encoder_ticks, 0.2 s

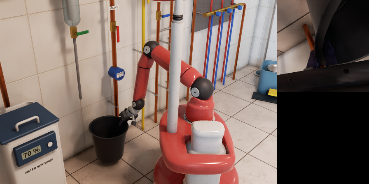R joints -44 66 14 115 7 -33 6, 335 445 232, 26 49 -83, -57 77 28, 11. Torso joints 195. Camera -1345 282 1359, 88 3 -47, 3 -100 0
1547,2794,2209,3354,2132,1672,2122,11,195

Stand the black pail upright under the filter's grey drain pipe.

1532,2797,2217,3343,2155,1674,2131,0,195
